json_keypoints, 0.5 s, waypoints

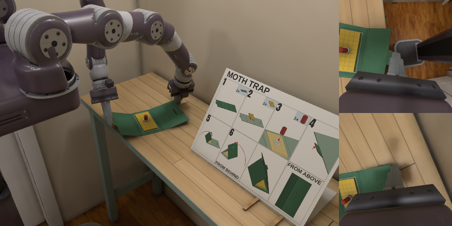R 596 1 27, 13 38 -92, 96 -29 2, 0. L 291 29 43, -15 -49 -86, -96 28 1, 0. Base. Camera -108 -844 695, 51 66 -55, 78 -62 -1
{"right": {"points": [580.2, -44.7, 137.1, 586.2, 3.5, 26.9, 605.3, -2.2, 27.3]}, "left": {"points": [308.9, 87.9, 146.3, 281.3, 31.7, 43.5, 300.5, 26.2, 43.3]}, "base": [0.0, 0.0, 0.000]}

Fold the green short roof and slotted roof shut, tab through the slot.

{"right": {"points": [579.4, -43.2, 136.8, 585.1, 3.6, 26.1, 604.4, -2.1, 26.5]}, "left": {"points": [309.7, 87.9, 142.1, 282.1, 31.8, 39.2, 301.3, 26.1, 39.1]}, "base": [0.2, 0.0, 0.000]}
